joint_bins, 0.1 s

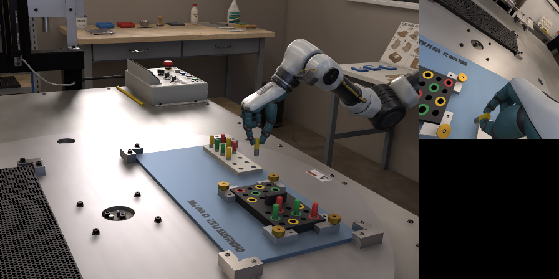R joints 29 36 92 18 -87 27, 533 -489 119, 0 0 -100, 86 -51 0, 0, tips 15 36 124, 17 57 126, 7 45 64, -10 42 57, -21 41 52. Torso joints 406. Base. Camera 1425 316 533, -64 -70 -33, -75 67 4

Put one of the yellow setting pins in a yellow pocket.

135 114 124 114 126 125 0 128 128 128 128 128 128 128 128 128 128 128 128 128 129 127 128 128 128 128
